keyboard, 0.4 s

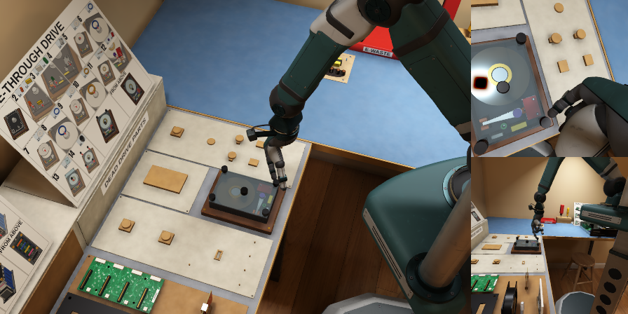R 101 1059 765, 13 80 -59, -18 60 78, 48, tips 15 4 124, 16 89 126, 7 44 74. Base. Camera 1145, 0 79 62, 100 0 0

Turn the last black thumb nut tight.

> d8 w7 q48 index 0 1 -1
